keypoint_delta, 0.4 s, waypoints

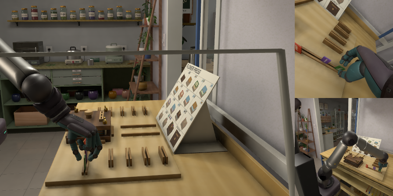R -184 365 830, 0 100 0, 99 0 11, 18, tips 15 30 125, 23 63 125, 6 63 125, -10 40 66, -21 39 60. Base. Camera 427, 0 23 97, 100 1 0

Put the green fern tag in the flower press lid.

R500505501495500499504500500t500500500i500500500m500500500r499500500l500500500
